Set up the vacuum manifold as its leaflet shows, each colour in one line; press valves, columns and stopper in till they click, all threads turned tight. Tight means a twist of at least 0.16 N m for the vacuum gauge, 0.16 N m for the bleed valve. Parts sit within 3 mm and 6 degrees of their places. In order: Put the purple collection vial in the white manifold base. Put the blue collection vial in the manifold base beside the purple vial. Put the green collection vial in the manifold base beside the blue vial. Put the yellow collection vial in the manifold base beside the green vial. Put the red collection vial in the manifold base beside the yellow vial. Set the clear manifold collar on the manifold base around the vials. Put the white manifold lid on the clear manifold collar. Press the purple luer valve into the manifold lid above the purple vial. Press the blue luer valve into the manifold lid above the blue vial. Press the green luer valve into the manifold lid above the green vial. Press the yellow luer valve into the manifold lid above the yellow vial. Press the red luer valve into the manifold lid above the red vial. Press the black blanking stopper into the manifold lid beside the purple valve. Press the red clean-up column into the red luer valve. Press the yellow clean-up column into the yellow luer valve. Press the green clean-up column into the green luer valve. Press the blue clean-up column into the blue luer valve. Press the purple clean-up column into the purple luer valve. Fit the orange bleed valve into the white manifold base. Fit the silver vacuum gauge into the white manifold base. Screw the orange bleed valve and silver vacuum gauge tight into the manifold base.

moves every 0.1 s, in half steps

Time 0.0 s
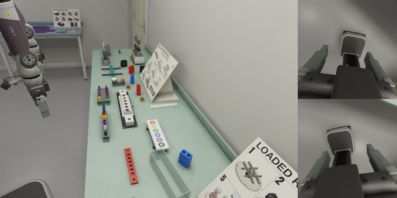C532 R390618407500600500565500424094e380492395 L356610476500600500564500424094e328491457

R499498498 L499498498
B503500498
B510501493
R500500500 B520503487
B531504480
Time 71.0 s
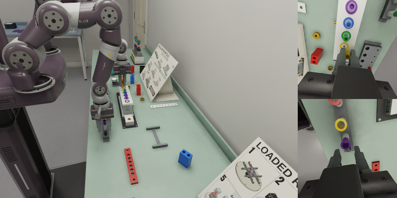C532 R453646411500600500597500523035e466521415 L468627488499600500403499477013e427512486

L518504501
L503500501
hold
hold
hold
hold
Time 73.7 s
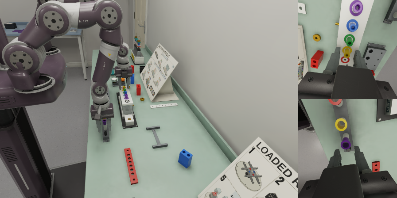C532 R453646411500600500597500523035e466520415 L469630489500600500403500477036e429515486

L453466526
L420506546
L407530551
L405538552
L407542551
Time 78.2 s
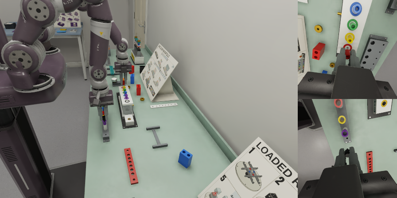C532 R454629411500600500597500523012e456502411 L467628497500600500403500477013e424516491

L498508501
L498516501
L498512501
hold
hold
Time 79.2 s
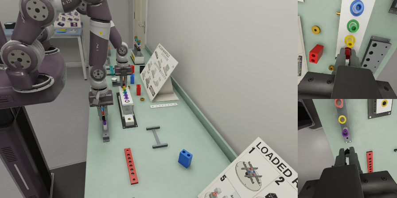C532 R453629411500600500597500523012e456502411 L467633497500600500403500477013e426520491

L498522501
hold
hold
L498510501
L498502501500500500523
L498500501
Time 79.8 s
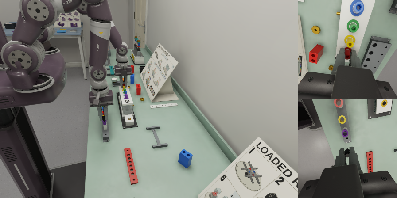C532 R454629411500600500597500523012e456502411 L467633497500600500403500477030e426520491

hold
hold
R497498503 L496490500
R512498532 L497466503500498500500
R529496564 L497448512500494500500
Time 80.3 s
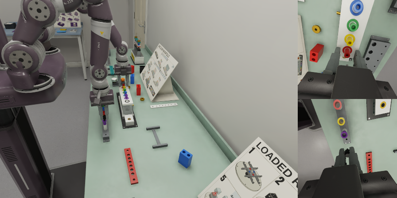C532 R455629414500600500597500523012e455502413 L467631497500600500403500477036e424518491

R538494588 L495464542500484500500
R542494597 L490494570500472500503
R547494602 L490514584500464500500
R549494603 L488522585500462500500
R547494602 L485524584500464500500
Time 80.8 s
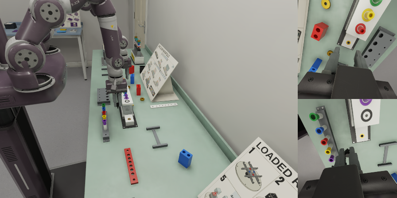C532 R467628440500600499597500523012e451503429 L465629514500600500412500453039e423517501

R542496597 L487524583500464500500
R532500575 L487524583503464501500
R523506551 L487524583503464501503
R512504525 L487526583502464499500
L489526582502464499500
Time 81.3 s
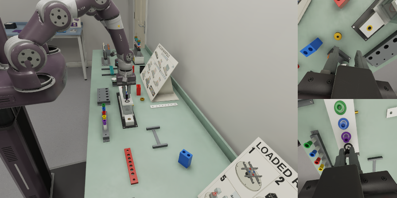C532 R474629458500600500597500523012e451509437 L462636537500600499433499426042e423525515

R499498498 L489526582502464499500
L489528577502466499500
L491530557502474499500
L493528534503484501500
L496516515
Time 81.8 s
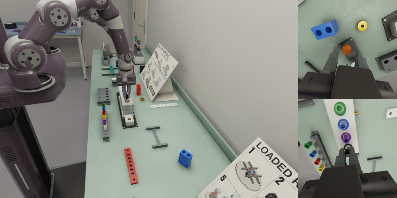C532 R474629458500600500597500523012e451508437 L459644554499600499454499411042e422535525

L499504503502498499500
L499498498
hold
hold
hold
R498500496 L500498496
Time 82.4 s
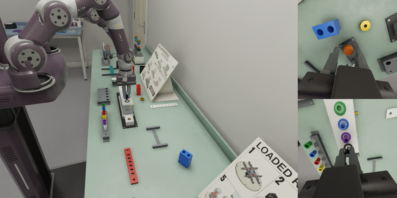C532 R474629458500600500597500523012e451508437 L459645555500600500455500411042e422536526

R499500494 L499496494
hold
hold
hold
R501502502
R502506504 L499498498
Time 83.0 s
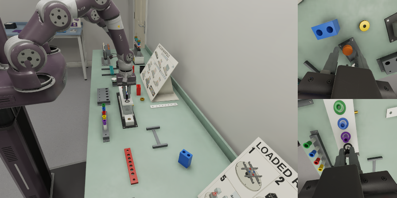C532 R475629458500600500597500523012e451509437 L459645555500600500455500411042e422535525

R501510502
R499512498
hold
hold
hold
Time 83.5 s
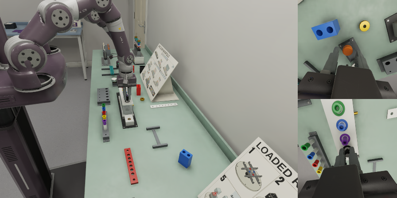C532 R475631458500600500597500523012e452511438 L459645555500600500455500411042e422536525

R498512496
R498524496
R499524498
R499522498
R499522498
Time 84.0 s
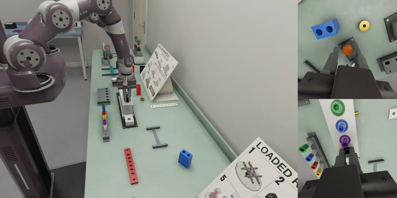C532 R475634458500600500597500523012e453513438 L459644555500600500455500411042e422536525

R499522498500498500500
hold
hold
R499510498
R499500498500500500524
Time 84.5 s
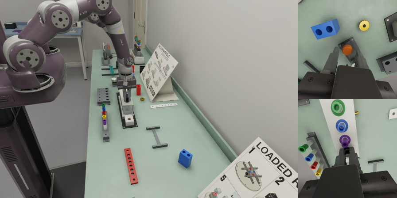C532 R475634458500600500597500524012e453513438 L459645555500600500455500411042e422536525

R499498498
hold
hold
R497492497 L497496497500494500500
R496470495 L499498498500458500500
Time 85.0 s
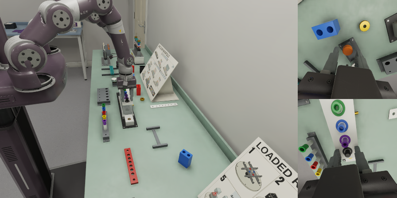C532 R475633458500600500597500524036e453512438 L459645555500600500456500410042e422535525

R490450492 L499498498500420500500
R463466473 L498498496500404500500
R436494452500500500503 L498498496502400499500
R423514443e490490493 L499498498500398500500e498508496
R423524443 L499498498500400500500
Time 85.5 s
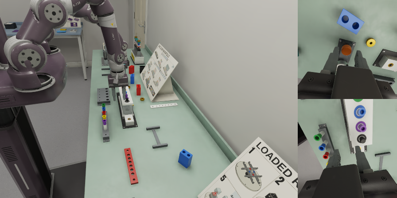C532 R463628449501600500597499524039e448504435 L459645555500600500540500408042e422536525

R425530446501500502500 L499498498500402500500
R428530449 L499498498500400500500
R447524461 L499498498500400500500
R465520472 L499498498500400500500
R483512486 L499498498500398500500
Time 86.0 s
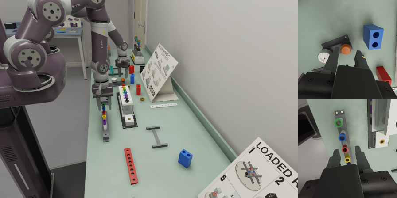C532 R448635438500600500597500524039e448508436 L459645555500600500597500478042e422536525

L498498496500406500500
L497498497500442500500
hold
L499498498
hold
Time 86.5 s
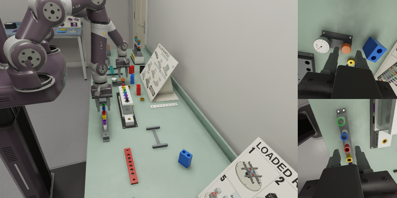C532 R448636437500600500597500524039e448509437 L459645555500600500597500523042e422536525

R499502498
R498518496
R497534497
R497538497
R497532497
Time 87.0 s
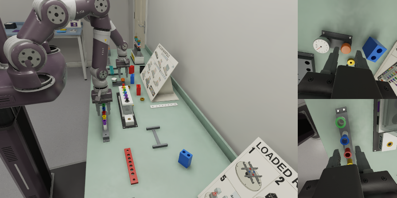C532 R447643437500600500597500524039e450515439 L459645555500600500597500523042e422536525

R499518498
hold
hold
R498498496500500500461
hold
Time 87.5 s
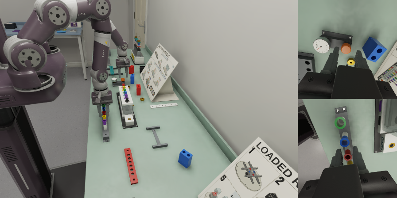C532 R447645437500600500597500524018e451518439 L459645555500600500597500523042e422536525

hold
hold
R499494498
R499468498
R501438502
R505420515
